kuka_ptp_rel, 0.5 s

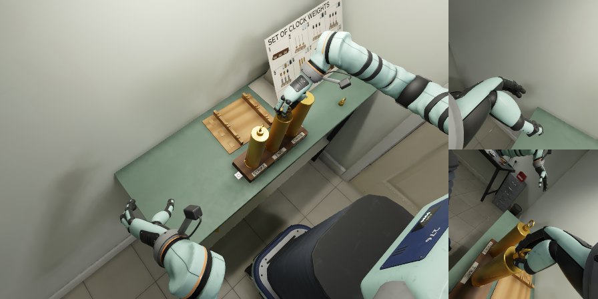R joints 51 40 -27 99 114 -98 0, 478 -99 246, -2 7 -100, 16 98 7, 10, tips 11 29 103, 21 50 105, 5 53 105. L joints 8 59 9 135 59 -93 134, 469 350 322, 63 -44 -64, -58 -82 0, 66, tips 13 0 105, 20 -79 106, 5 -79 105. Torso joints 282. Base. Camera 265 337 866, 34 -31 -89, -65 -76 2

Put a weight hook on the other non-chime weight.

R: PTP_REL {A1 0.71, A2 1.91, A3 -2.79, A4 5.37, A5 -8.88, A6 2.12, A7 12.86}
R: GRIP(0.0)
R: SET_thumb({thumb_x 0.3, thumb_y -2.8, thumb_z 1.7})
R: SET_index({index_x 0.3, index_y 1.7, index_z 1.4})
R: SET_middle({middle_x 0.3, middle_y 2.2, middle_z 0.8})
L: PTP_REL {A1 0.05, A2 0.00, A3 -0.05, A4 0.01, A5 0.00, A6 -0.05, A7 0.04}
L: GRIP(66.2)
